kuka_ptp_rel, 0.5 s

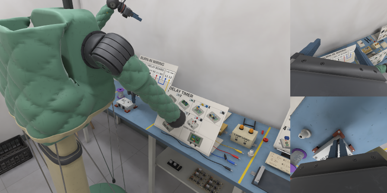R joints 37 14 -72 106 -141 101 102, 540 140 58, 1 0 -100, -42 -91 -1, 8. L joints 50 46 -18 128 -118 83 16, 728 245 656, 74 -45 -51, -56 -82 -9, 110. Torso joints 870. Base. Camera -373 -815 840, 65 59 -49, 67 -74 -1

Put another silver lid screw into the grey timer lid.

R: PTP_REL {A1 -3.27, A2 -1.24, A3 3.58, A4 -0.37, A5 -3.17, A6 1.78, A7 23.10}
R: GRIP(19.0)
L: PTP_REL {A1 -0.07, A2 -0.07, A3 -0.11, A4 -0.17, A5 -0.11, A6 -0.10, A7 -0.12}
